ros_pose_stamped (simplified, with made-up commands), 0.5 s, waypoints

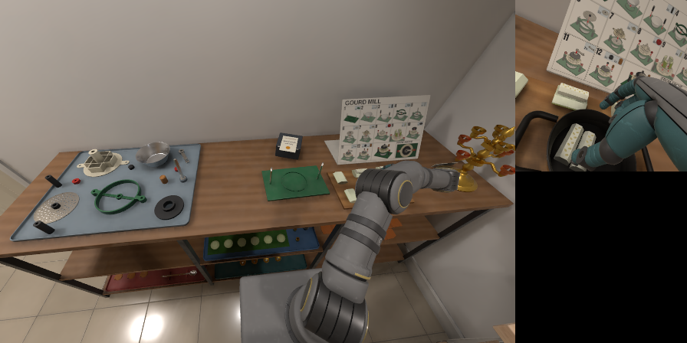R 469 -404 78, 22 28 -93, 93 -34 12, 41, tips 13 3 104, 13 76 105, 5 36 62. Base. Head -6 47. Camera 19 149 661, 68 -7 -73, -10 -99 0
pose: {position: {x: 0.4685, y: -0.4039, z: 0.0780}, orientation: {x: -0.800, y: -0.573, z: -0.174, w: 0.049}}
gripper: {position: 0.0407}
thumb: {thumb_x: 0.0126, thumb_y: 0.0029, thumb_z: 0.1044}
index: {index_x: 0.0128, index_y: 0.0762, index_z: 0.1051}
middle: {middle_x: 0.0054, middle_y: 0.0363, middle_z: 0.0622}
base: {forward: 0.0000, left: 0.0000, turn_left: 0.000}
head: {pan: -0.101, tilt: 0.820}

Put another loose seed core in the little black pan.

pose: {position: {x: 0.5076, y: -0.3898, z: 0.0880}, orientation: {x: -0.939, y: -0.328, z: -0.100, w: -0.016}}
gripper: {position: 0.0419}
index: {index_x: 0.0128, index_y: 0.0768, index_z: 0.1050}
middle: {middle_x: 0.0054, middle_y: 0.0363, middle_z: 0.0619}
base: {forward: 0.0000, left: -0.0001, turn_left: 0.000}
head: {pan: -0.103, tilt: 0.820}
